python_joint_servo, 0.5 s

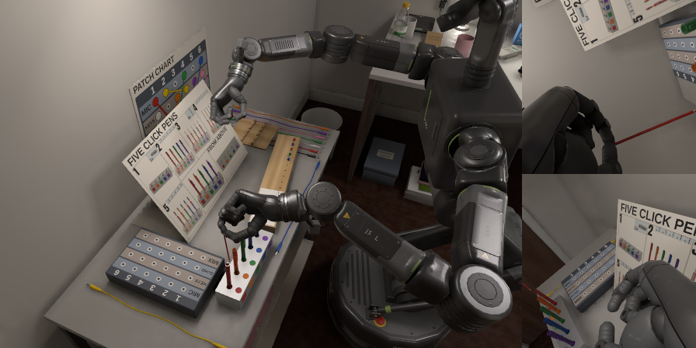R joints 102 10 -88 45 136 -55 23, 629 92 1058, -44 72 -53, 89 42 -17, 4, tips 17 33 106, 18 61 108, 6 43 74, -10 40 66, -21 39 60. L joints 70 77 -58 113 26 -46 -16, 589 446 1045, 68 67 -30, -71 71 -1, 0, tips 18 -39 106, 20 -51 108, 7 -44 65, -10 -41 58, -21 -41 52. Torso joints 227. Base. Camera 441 916 1695, 10 -71 -70, -99 -14 0
right.servo_j([1.772, 0.173, -1.533, 0.785, 2.370, -0.962, 0.405])
right.gripper.move(0.004)
right.move_thumb(0.017, 0.033, 0.106)
right.move_index(0.018, 0.061, 0.108)
right.move_middle(0.006, 0.043, 0.074)
right.move_ring(-0.010, 0.040, 0.066)
right.move_little(-0.021, 0.039, 0.060)
left.servo_j([1.223, 1.350, -1.006, 1.966, 0.452, -0.797, -0.276])
left.gripper.move(0.000)
left.move_thumb(0.018, -0.039, 0.106)
left.move_index(0.020, -0.051, 0.108)
left.move_middle(0.007, -0.044, 0.065)
left.move_ring(-0.010, -0.041, 0.058)
left.move_little(-0.021, -0.041, 0.052)
torso.move(0.227)
base.move(0.000, 0.000, 0.000)

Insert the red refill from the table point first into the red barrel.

right.servo_j([1.771, 0.173, -1.533, 0.784, 2.370, -0.963, 0.404])
right.move_thumb(0.018, 0.033, 0.107)
right.move_middle(0.006, 0.044, 0.074)
left.servo_j([1.154, 1.366, -0.996, 1.990, 0.281, -0.752, -0.136])
left.move_thumb(0.018, -0.043, 0.104)
left.move_index(0.020, -0.048, 0.106)
